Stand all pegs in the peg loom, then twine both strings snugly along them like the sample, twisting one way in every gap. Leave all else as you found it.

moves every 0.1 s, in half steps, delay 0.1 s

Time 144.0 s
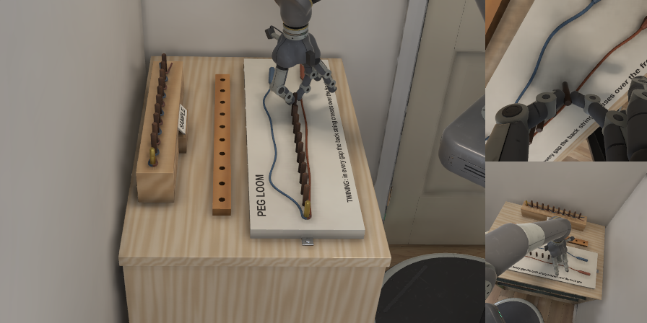C538 R538743627505600505581493558005t500487674i530603673m500515676r470599675e610618592

R501522498
hold
hold
Rt500513495i500504498m500476489r500501499
Rt500496505i500506496m500492500r500508495
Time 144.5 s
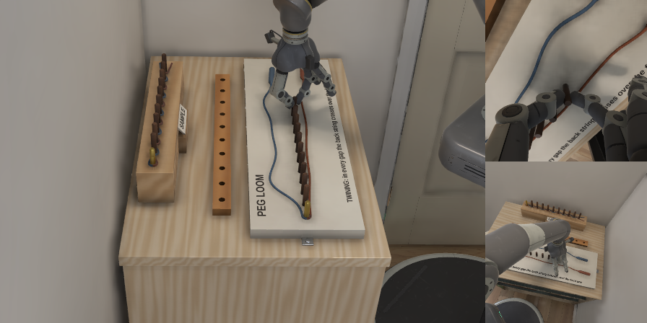C538 R538745627505600505581493558005t500487674i530603673m500515676r470599675e608619592

Rt500461511i500511492m500532509r500514491
Rt500435506i500516488m500556508r500516490
Rt500437501i500512491m500565502r500516489
Rt500455494i500512491m500549494r500513489
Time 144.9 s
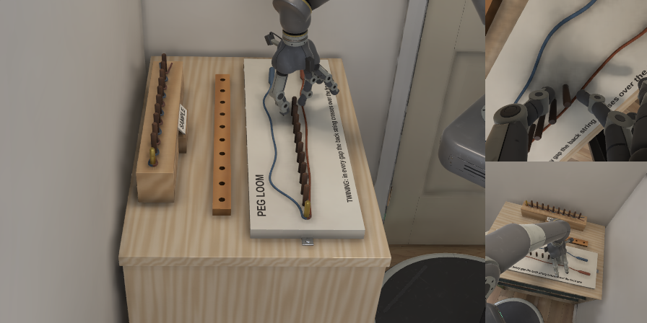C538 R539747627506600504581493558082t500446685i530616664m500551687r470614666e608619592

Rt500472492i500507494m500528492
Rt500483494m500514495
Rr500505496
R502490501t500504498m500494499
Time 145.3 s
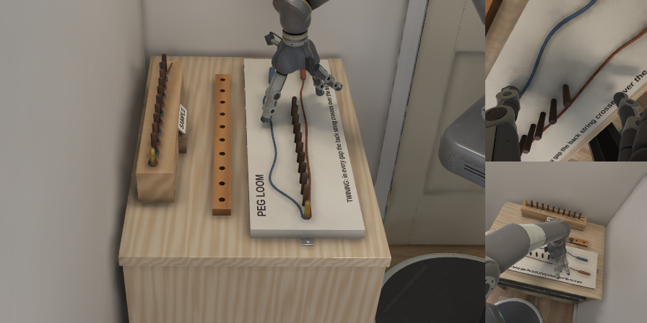C538 R539747627505600504581493558152t500412678i530624658m500588679r470620661e608619592

R500470500t500511499m500489500
R500450500m500490499r500503497
R500440500t500507498m500490499
R499444504498492499500t500507499m500490500
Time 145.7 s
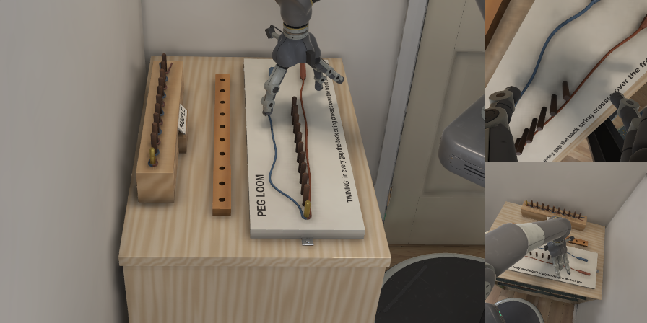C538 R539740627505600505581493558137t500419677i530624658m500579679r470623659e611617591

R498458511498482499500t500507499m500489500
R493476520500470500500t500507500m500488500
R492494530500454500500t500507500m500489500
R492502538497442500500t500507500m500489500
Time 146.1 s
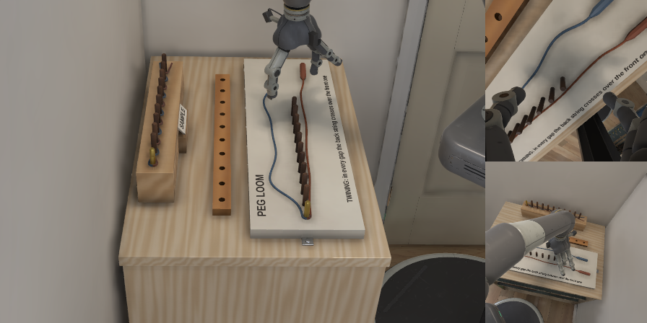C538 R538731630504600505569493572115t500427676i530624658m500565678r470621660e615616593

R491504542497434500500t500508500m500488500
R489502543499432502500t500508500m500489500
R489502543499432502500t500509500m500488498
R491504542497432500500t500509500m500488492
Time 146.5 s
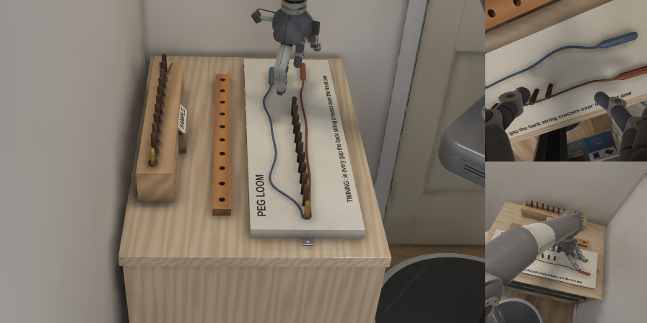C538 R536731638502600505532495594096t500434676i530624658m500553678r470621660e614617598

R491504542497434500500t500509500m500488487
R489502543499434502500t500510499m500488484
R489502543499432502500t500510499m500489489
R489504543498432499500t500509498m500490494
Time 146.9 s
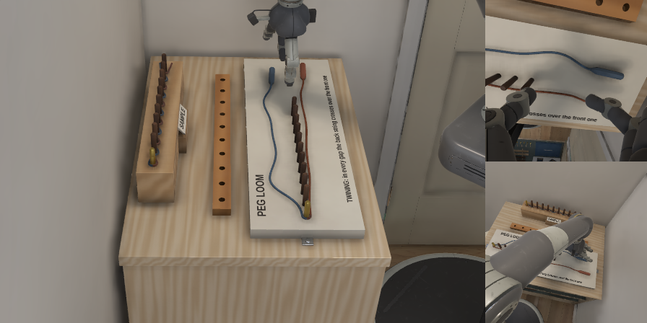C538 R533732648499600504481496598070t500443676i530624658m500537666r470621660e612619605

R489504543498432499500t500511491m500492499
R489504543498432499500t500512486
R491502545498432499500t500512484m500497500
R489504543498432499500t500511489
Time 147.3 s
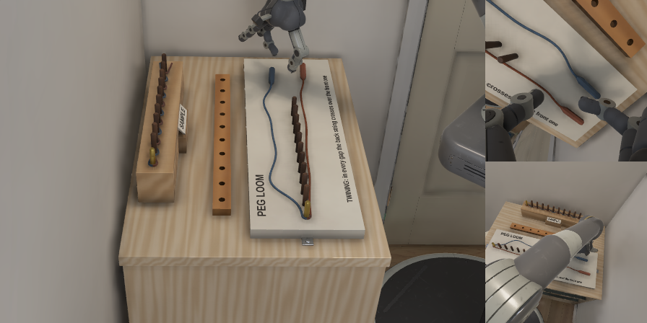C538 R531733657499600502434498575046t500457669i530624658m500526660r470621660e610623613

R489504543498434499500t500509494
R489502543500434500500t500507499
R491502542500434500500t500506501
R490502536500442500500t500496502i500501499m500496498r500503497
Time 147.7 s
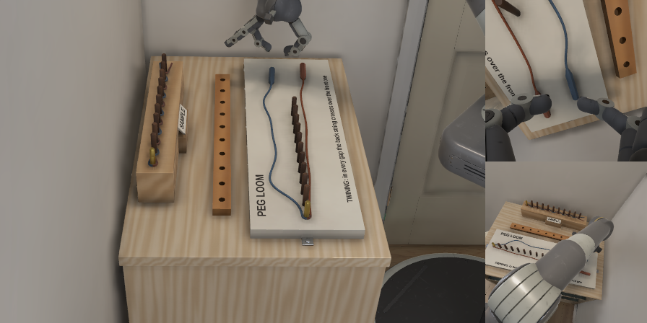C538 R528734667500600500406499533033t500469657i530624658m500526660r470621660e609628621

R492504528500456500500t500503500m500499500r500505496
R494502516500474500500
R499500507500490500500i500502498
Rm500501500r500501499
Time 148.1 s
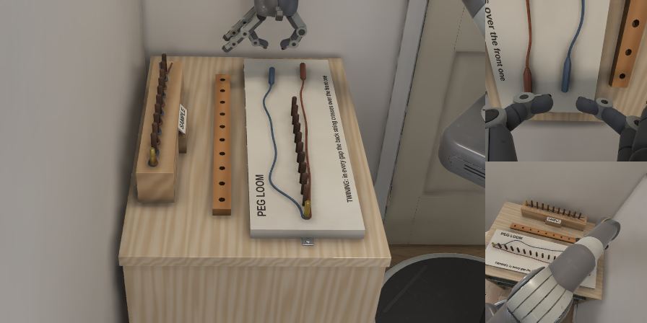C538 R527734673500600500400500499030t500471658i530623659m500524660r470624658e608631627

Rt500501500
hold
R500508497500502500500
R499524492500504500500
R498540487500506500500
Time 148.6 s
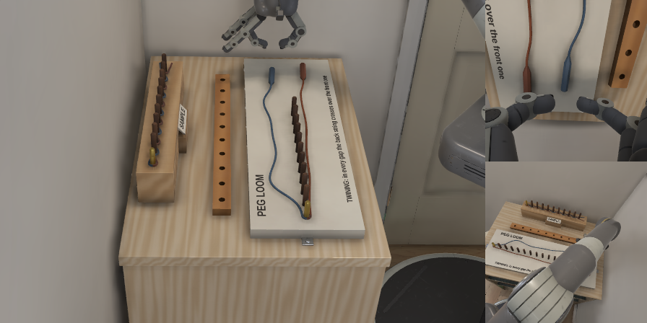C538 R527735673500600500400500499029t500473658i530623659m500525660r470625657e607632627

R496546486500508500500
R499546486501506498500e492510506
R499542486500506500500
R498530490
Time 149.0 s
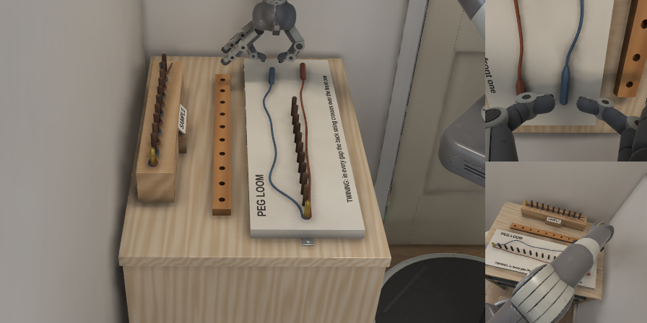C538 R526744670500600500400500504029t500473658i530623659m500525660r470625657e605634628

R500514497500502500500
hold
hold
hold
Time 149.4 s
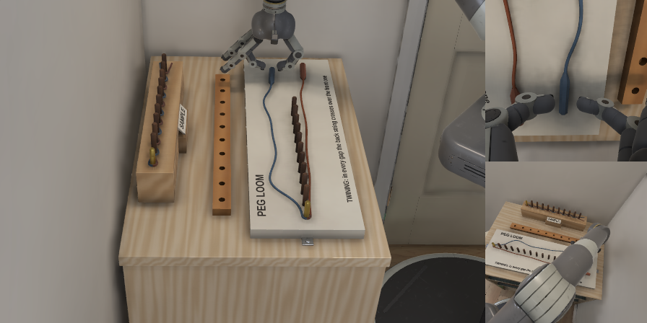C538 R526748669500600500400500506029t500473658i530623659m500525660r470625657e604635628

R500522500t500505500i500502498m500495500
R501544498
R500546500m500495500
R500530500t500504500m500495500
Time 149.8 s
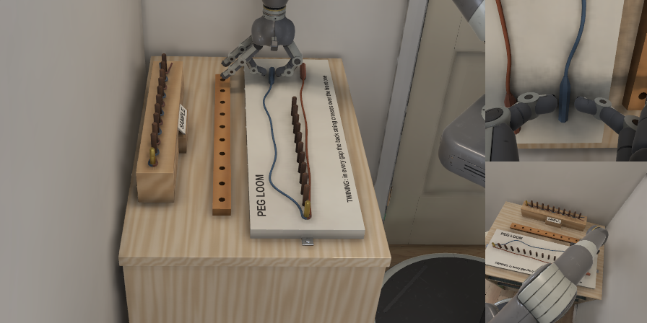C538 R526756669501600500400501506020t500477658i530622659m500520660r470625657e602638630

R501514498m500495500
Rt500503500m500495500
Rt500503500m500495500
Rt500499500m500499500
